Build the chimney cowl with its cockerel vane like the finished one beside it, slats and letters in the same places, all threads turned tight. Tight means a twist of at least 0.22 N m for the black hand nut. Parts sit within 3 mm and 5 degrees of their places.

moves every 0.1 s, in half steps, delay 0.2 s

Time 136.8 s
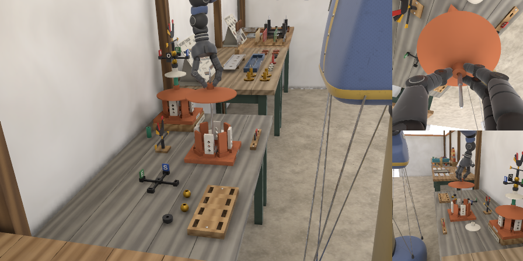C522 R504611658510595472596497526019t500479676i515521678m485520678e582490737

R501560497e491528500
R501562497498500501500e488530499
R501560497e488530499
R501560497
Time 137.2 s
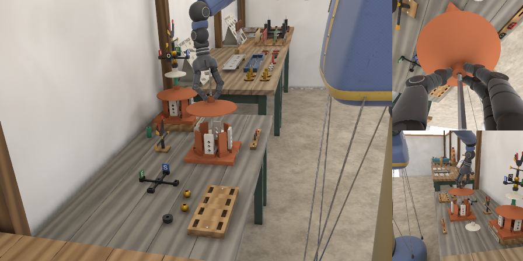C522 R504625658510595471596497526019t500479676i515521678m485520678e578496736

R501560497
R502550499e487522498
R502544499e488522495
R502528499
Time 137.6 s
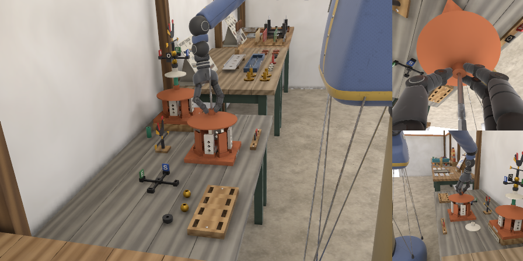C522 R504641658511595471596497526019t500479676i515521678m485520678e574504734

R502514499
hold
hold
R501494497
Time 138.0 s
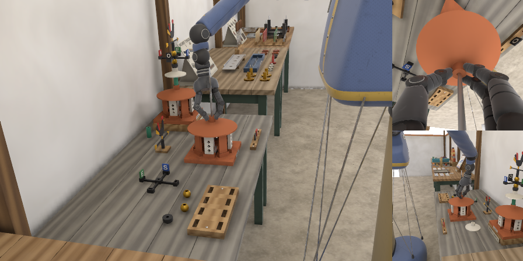C522 R504647658510595471596498526019t500479676i515521678m485520678e572506734

hold
R503500496498500501500t500518493i500484494m500484494
Rt500506498i500494498m500494498
Rt500499500i500501500m500501500
Rt500498500i500502500m500502500
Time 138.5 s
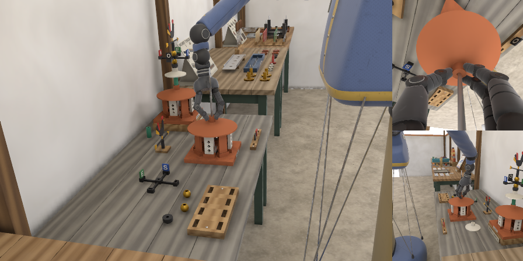C522 R504647658510595471596498526019t500479676i515521678m485520678e573507734

R501496497t500497500i500503500m500503500
R500486500t500496500i500504500m500504500
R499474507t500489500i500511500m500513500
R494468532i500510500m500514499
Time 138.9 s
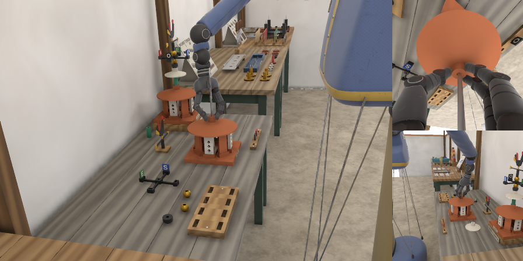C522 R504646657510595470596498526026t500476676i515525678m485523679e573507734

R487470557500502500500i500506500m500509499e532504513
R481474567500508500500m500502500e535510515
R479482563500514500500e529506512
R475492552498524501500m500498500
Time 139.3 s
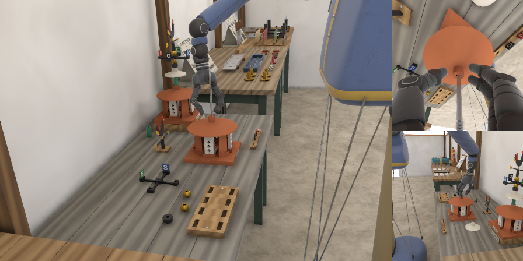C522 R502641666509595470597499525047t500466676i515534678m485535678e577506736

R468498542498532501500
R462504538498536501500
R454508538497538504500
R449512536498538505500
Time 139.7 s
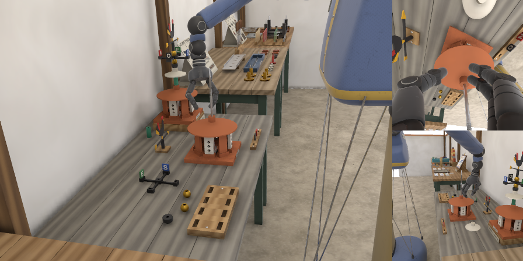C522 R495640677503594467600499507046t500465676i515534678m485534678e583507738

R447516537500538504500
R443516537500538504500e492516498
R442516535498538505500e487514498
R439516535498540505500
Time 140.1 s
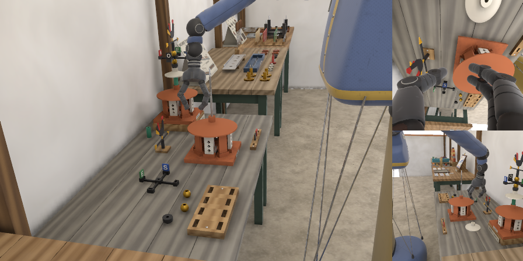C522 R484643685492594466598501479046t500465676i515534678m485534678e585511739

R437520535500540504500
R437520535500538504500
R437520535501538506500
R436520534501538506500
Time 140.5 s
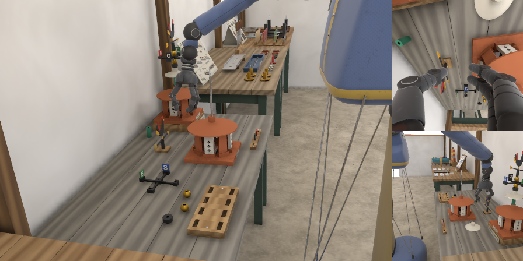C522 R470648693481593469588502453046t500465676i515534678m485534678e582514738

R435522532501538506500
R433522531501538506500e469526485
R434522530503540505500e461528482
R433524527503540505500e462528479
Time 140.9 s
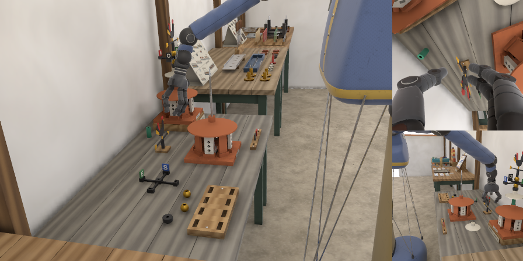C522 R456653701471592475572504431046t500465676i515534678m485534678e578519736

R434524526503538505500
R433524524503538505500
R436526525503538505500
R439528526503538505500
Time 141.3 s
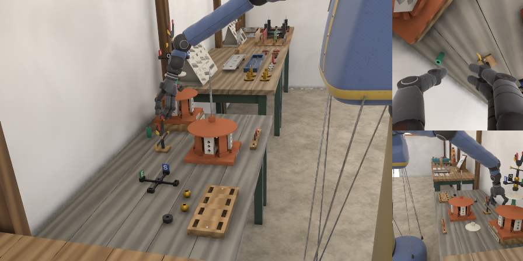C522 R441658708463592485550506413046t500465676i515534678m485534678e570524732

R443528528505538504500
R455528526505538504500
R465526519505534504500e462532470
R481526510504524503500e471526475
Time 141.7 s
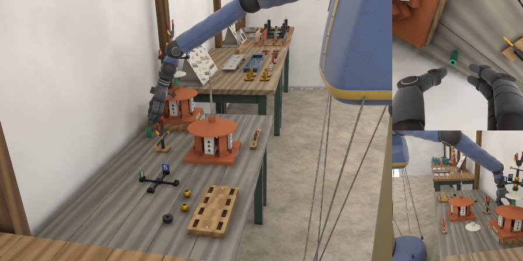C522 R428665715458591497524508403046t500465676i515534678m485534678e561531726

R491522505504514503500e476522481
R498512501e485518488
hold
hold
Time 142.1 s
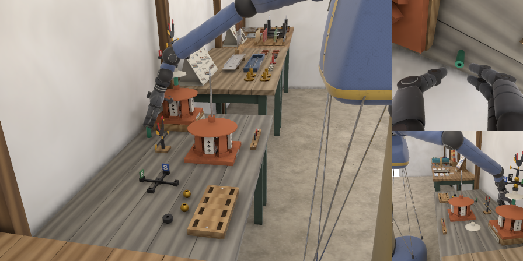C522 R424671718457590505509510401046t500465676i515534678m485534678e556536722

hold
R504506498t500503500i500497500m500497500
R502518499t500506499i500495499m500495499
R502534499t500502500i500497500m500497500
R502542499t500507498i500494499m500494499
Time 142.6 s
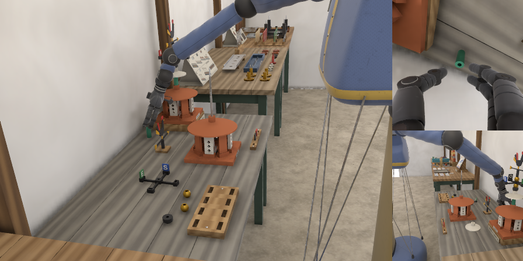C522 R424672718457590505509510401045t500466676i515533678m485533678e555537722

R504538500t500499501i500500501m500500501
R504524498
R503510501
Ri500501500
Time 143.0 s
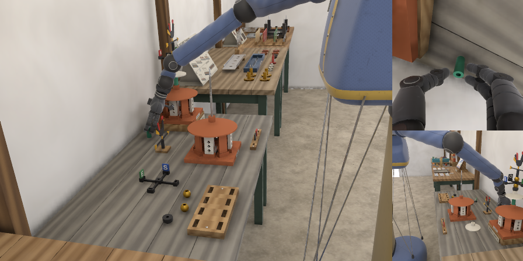C522 R424680718457590505509510401034t500471675i515528678m485528677e554542719

R501494497m500501500
hold
hold
hold
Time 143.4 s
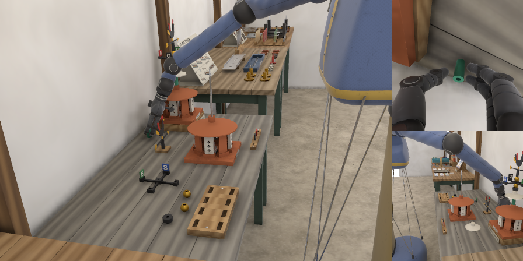C522 R424682718457590505509510401039t500468677i515530678m485530678e553543719

R502496499
hold
R502496499
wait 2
Rt500505500i500495500m500495500
Rm500494500
Rt500505500i500494500
Rt500505500i500494500m500494500
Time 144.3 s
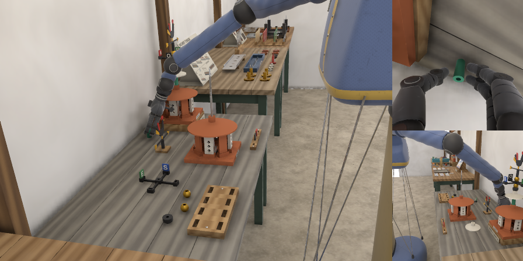C522 R424682718457590505509510401035t500471677i515528678m485528678e553543719

Rt500505500i500494500m500494500
Rt500505500i500494500m500494500
Rt500505500i500494500m500494500
Rt500505500i500500499m500494500
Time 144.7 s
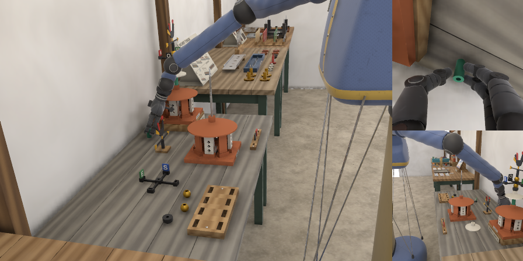C522 R424682718457590505509510401022t500477677i515521678m485521678e553543719

Rt500501500m500494500
Rt500503499i500497499m500498499
Rt500506498i500493499m500496498
Rt500507497i500493499m500496498
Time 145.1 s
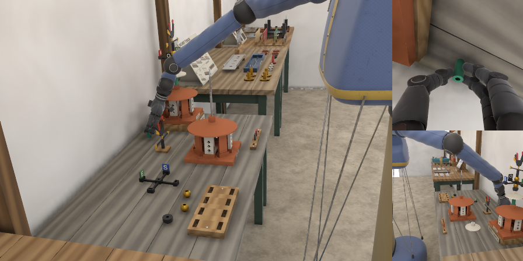C522 R424682718457590505509510401015t500480677i515520678m485516679e553543719

Rt500508497i500493499m500495498
Rt500508497i500493498m500495498
Rt500508497m500494498
Ri500492497
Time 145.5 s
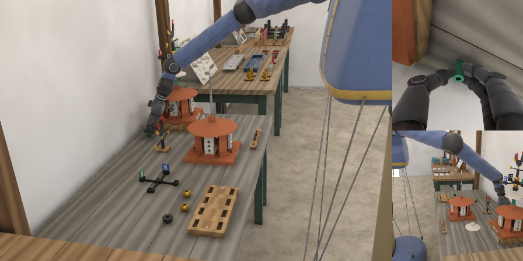C522 R424682718457590505509510401012t500482676i515518678m485515678e553543719

Rt500509497
R502494499m500494498
R501482497
R504462495500498500500i500491497
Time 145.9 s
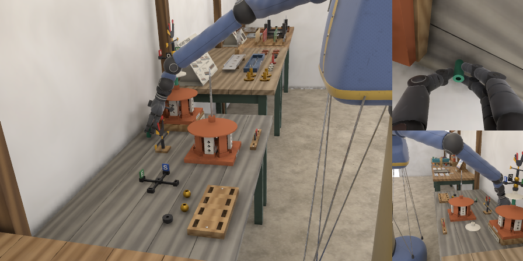C522 R424682718457590505509510401012t500482676i515517678m485515678e553543719

R516434487500492500500t500510496m500493497
R533412478500484500500i500490496e537448535
R546402467500480500500t500511496e547442541
R555402459499480498500e553444540
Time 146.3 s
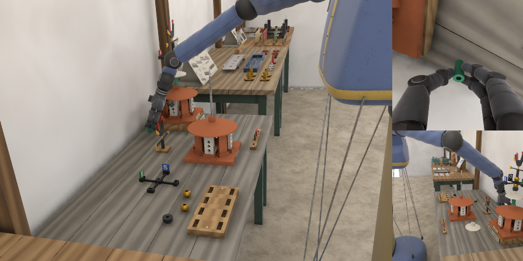C522 R426673717456590504512510401011t500482676i515517678m485515678e556539722

R560406455497480499500e556450538
R559408453497480499500
R562410451499480498500
R564410450499482498500
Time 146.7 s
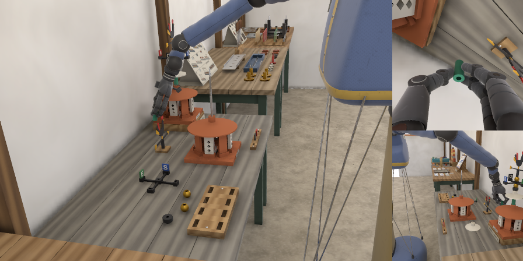C522 R438653709456590498526510404011t500483676i515517678m485515678e569526731

R564410450499482498500
R564410450499482498500
R564412450499480498500e556464520
R564412450497480499500e551466516
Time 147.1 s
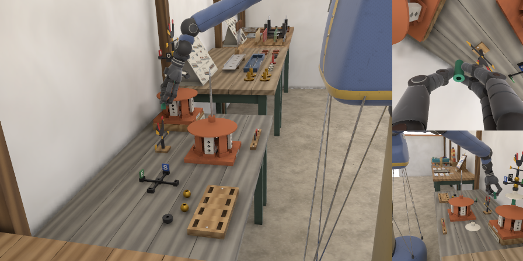C522 R451635699457590493538511408011t500483676i515517678m485515678e582517738

R564410450497482499500e553470515
R564412450499482498500e553474515
R563412448499482498500
R563412448499482498500
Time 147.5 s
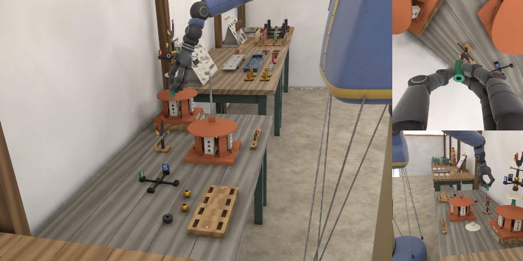C522 R465617689458590487550511414011t500483676i515517678m485515678e595510742

R566412449499482498500t500510496i500489496
R567412447499480498500
R565412447499480498500
R567414447499480498500
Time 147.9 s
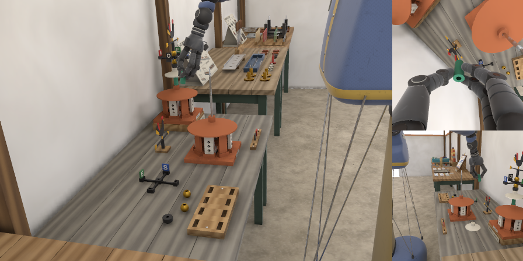C522 R478600679460590482560511421011t500483676i515517678m485515678e606506744

R569418446499480498500e541484505
R570424445499478498500e541484505
R572438444499476498500e538488503
R569460446499476498500
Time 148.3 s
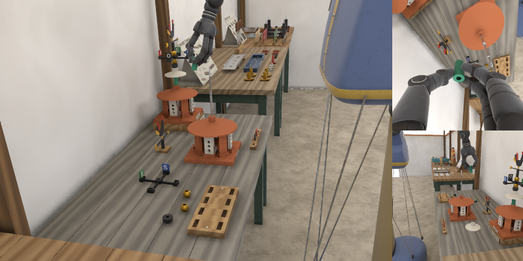C522 R493583668463590477571511430011t500483676i515517678m485515678e615503745

R549488460499480498500
R528508476499486498500
R511510490
R504502495
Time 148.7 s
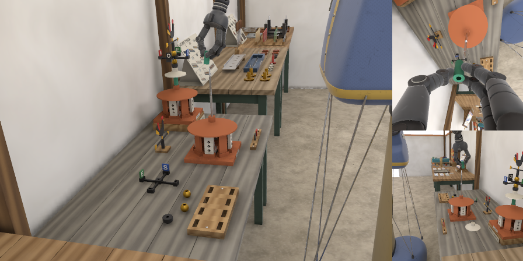C522 R505578659467590471581511442011t500483676i515517678m485515678e621501746

hold
Ri500488495m500494498
R503496496
hold
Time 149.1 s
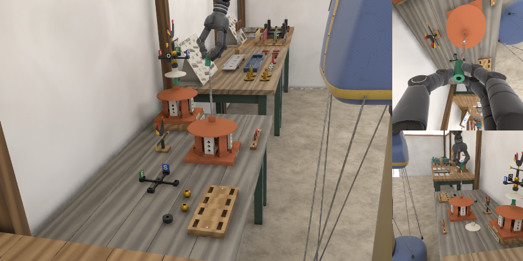C522 R505579659468590471581511443011t500483676i515517678m485515678e621502746

hold
R502498495
hold
hold
hold
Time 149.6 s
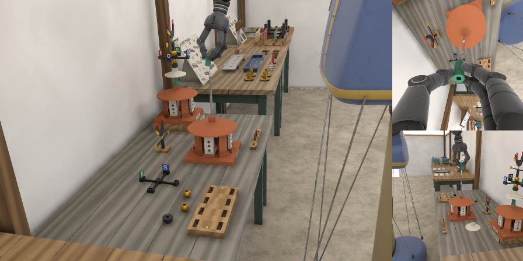C522 R505579659468590471581511443011t500483676i515517678m485515678e621502746

R502496499501500497500
R502498499502500495500
R499500498503500489500
R500502496507500483500
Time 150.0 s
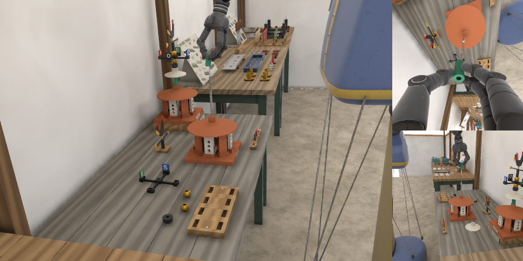C522 R506579659469590471581510443011t500483676i515517678m485515678e620501745

R500502496506500481500
R501504497504500486500
R504504498
R504506498
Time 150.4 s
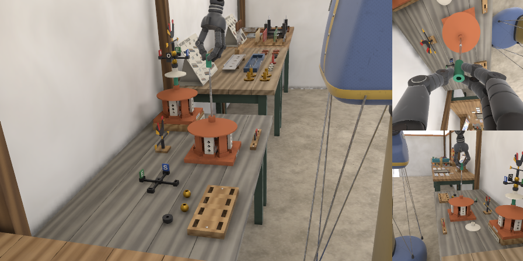C522 R505581659479594474582502443011t500482676i515517678m485515678e611499744

R504506498
R501506497
R501504497
R501502497
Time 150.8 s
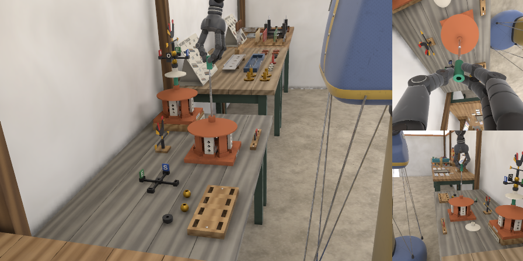C522 R506583659480595474582502443011t500482676i515517678m485515678e609499744

R503500496
hold
hold
hold
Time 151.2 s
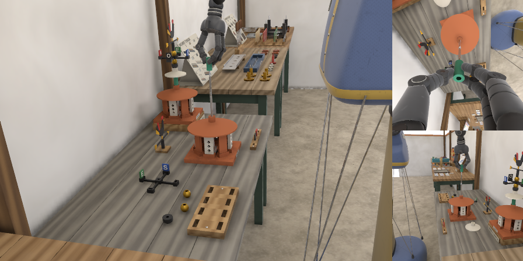C522 R505584659480595474582502443011t500483676i515517678m485515678e609500744

hold
R501506497
R501518497
R502526499
R504528498e504504498
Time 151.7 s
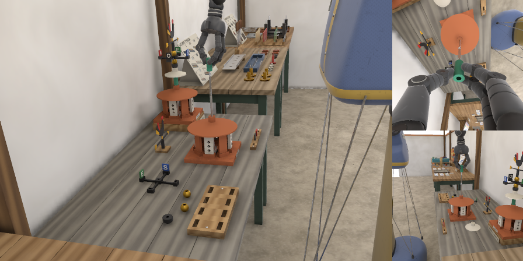C522 R505585659480595474582502443011t500482676i515517678m485515678e609500744

R504528498
R503528496
R503538496
R503548496
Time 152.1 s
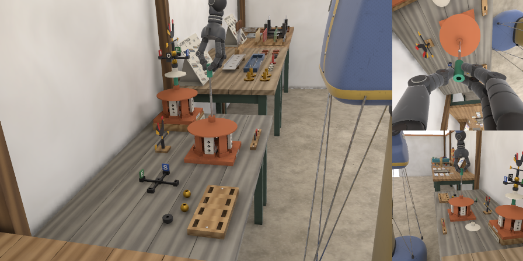C522 R505592659480595474582502443011t500483676i515517678m485515678e608501744

R504558498
R504564498
R504566498t500509497i500488495
R502566499e494520501
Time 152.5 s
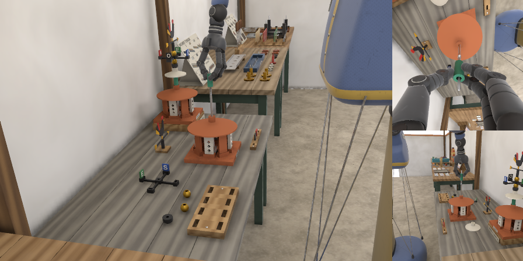C522 R505603659481595474582501443011t500482676i515517678m485515678e607504744

R502564499e491516500
R504566498
R504566498
R504564500
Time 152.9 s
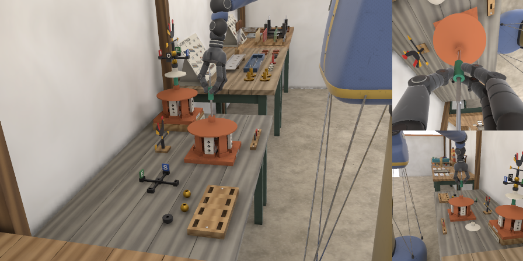C522 R505618659481595474582501443011t500482676i515516677m485515678e605508744

R504558498
R504550498
R502534499
R504520498
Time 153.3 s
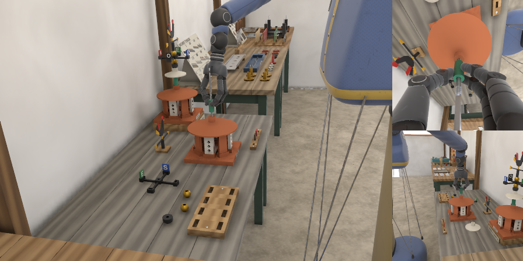C522 R505632659481595474582501443011t500482677i515516677m485515678e603513743

hold
hold
R502500499
hold
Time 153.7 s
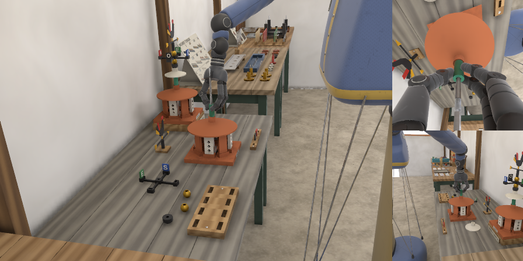C522 R505636659480595474582502443011t500482677i515516677m485515678e602515743

R502500499502498499500t500507497i500492497m500496499
Rt500502499i500497499m500499500
R502500499500500500500t500499500i500501500m500501500
Rt500498500i500502500m500502500
R504494498t500497500i500504500m500503500
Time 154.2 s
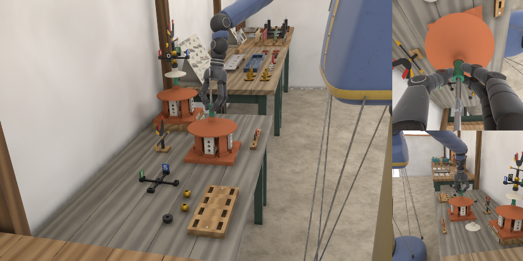C522 R505636659481595475583502444012t500481677i515516677m485515678e601515743

R504482500t500496500i500505500m500504499e504490500
R507472505t500489500i500513501m500514500
R520468525t500488500i500513501m500515500
R535472545m500513500
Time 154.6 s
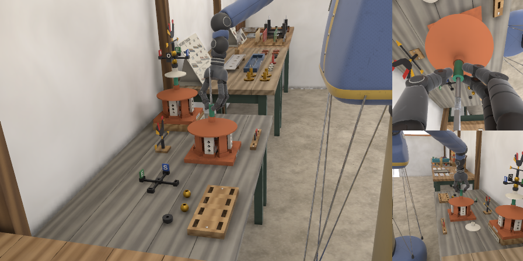C522 R506633660480595474582502443025t500475677i515523677m485522678e603513743

R540478558500506500500m500505500
R535488563502514499500m500501500
R525508564503524496500m500499500
R511528564503532496500
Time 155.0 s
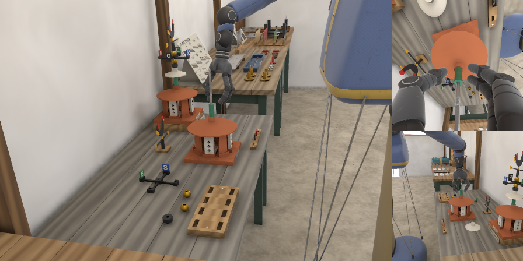C522 R512630670480595475581502441044t500466677i515532678m485534678e614512745

R500546568503536496500
R496556574503536496500
R496564577503538496500
R494570578504538498500e493508499
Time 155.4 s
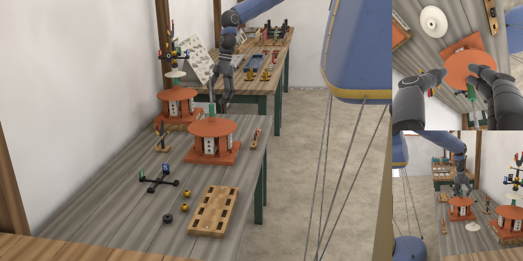C522 R514637684477596481565500424044t500466677i515532678m485533678e622513746

R492572574504536498500
R490570571503536496500
R492574566503538496500
R491574559503538496500
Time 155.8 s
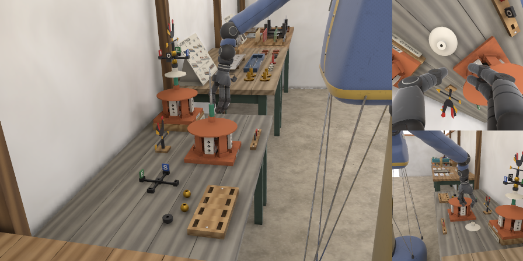C522 R512652701476596488543499409044t500466677i515532678m485533678e621515745

R492568549503536496500
R494558535502532499500
R497546520502522499500
R502532508502512499500
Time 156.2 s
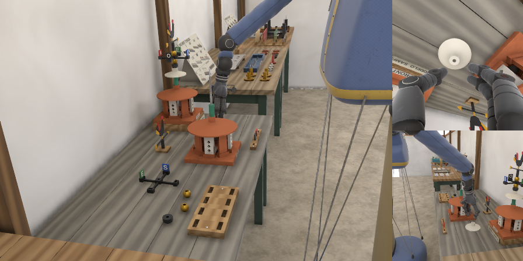C522 R509668714477597495517499401044t500466677i515532678m485533678e615520745

R500514500
hold
hold
hold
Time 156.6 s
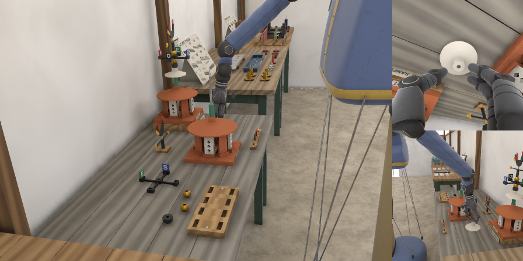C522 R509675716477597497509499400044t500466677i515532678m485533678e611523744

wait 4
R502502499
R502512499
R502526499500502500500e482512496
R501534497e475510495
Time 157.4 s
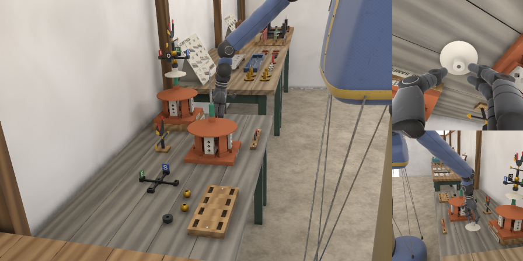C522 R509675716477597497509499400044t500466677i515532678m485533678e611523744

R501530497e479514495
R499518498501500502500e489514497
R504508498e495506498
Re495504498
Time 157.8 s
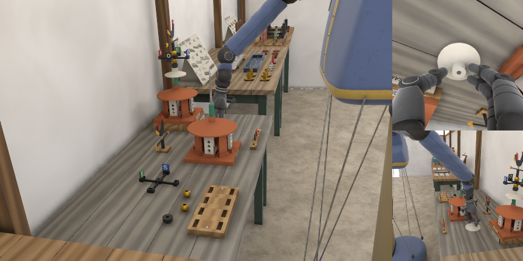C522 R509682716477597497508499400044t500466677i515532678m485533678e607525743

hold
hold
R500496500t500504500i500496500m500496500
Rt500505500i500495500m500495500
Rt500505500i500495500m500495500
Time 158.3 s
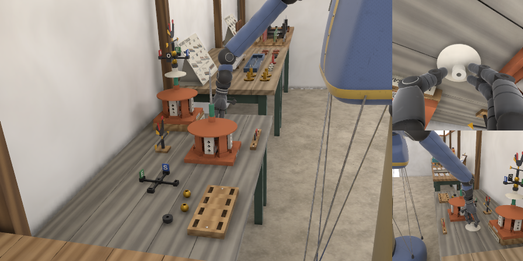C522 R509683716477597497508499400044t500466677i515532678m485533678e607526743

Rt500505500i500495500m500495500
Rt500505500i500495500m500495500
Rt500505500i500495500m500495500
Rt500505500i500495500m500495500
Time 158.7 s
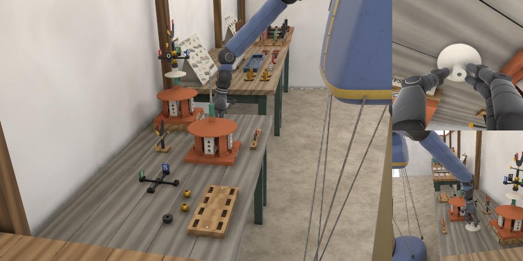C522 R509683716477597497508499400033t500472677i515527678m485527678e607526743

Rt500505500i500495500m500495500
Rt500501500i500499500m500499500
Rt500506498i500495498m500495498
Rt500511495i500491496m500491496
